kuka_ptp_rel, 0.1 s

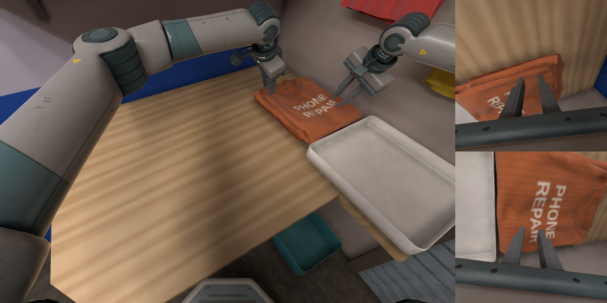R joints 96 56 -95 95 -99 72 -77, 718 -392 931, 37 3 -93, 82 45 34, 27. L joints 93 1 -89 68 77 -70 5, 762 -149 949, 38 -25 -89, 86 46 23, 28. Torso joints 628. Base. Head 0 50. Camera 133 -3 1349, 64 0 -77, 0 -100 0

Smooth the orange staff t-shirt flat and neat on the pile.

R: PTP_REL {A1 0.10, A2 -1.93, A3 -0.08, A4 -2.61, A5 0.39, A6 0.93, A7 -1.01}
R: GRIP(30.2)
L: PTP_REL {A1 -0.23, A2 0.02, A3 0.13, A4 0.01, A5 -0.04, A6 0.38, A7 -0.29}
